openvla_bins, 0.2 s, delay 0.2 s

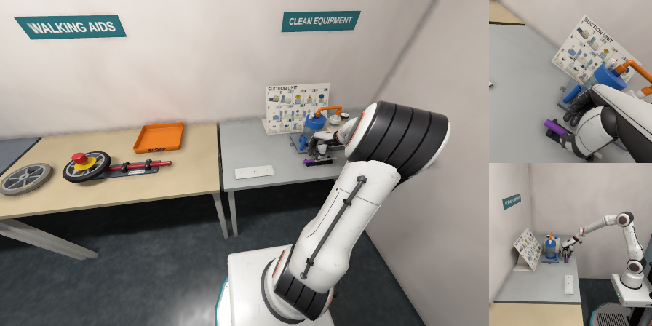R 383 -40 889, 0 68 73, -12 -73 67, 27, tips 22 42 177, 34 91 178, 9 90 178, -14 57 94, -30 56 85. Base. Camera 691, 0 -68 -74

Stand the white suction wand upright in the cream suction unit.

128 128 128 128 128 127 50 128 128 128 128 128 128 128 128 128 128 128 128 128 128 128 128 128 128
